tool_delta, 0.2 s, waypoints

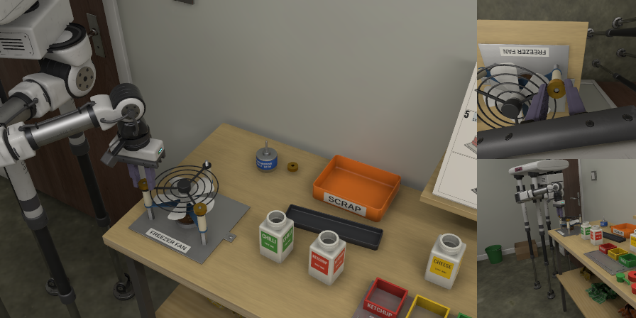R -260 875 968, 0 100 0, -95 0 32, 27. Base. Camera 998, -3 64 76, 100 5 0

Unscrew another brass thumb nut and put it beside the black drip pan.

R499499500500500441473 B500500500
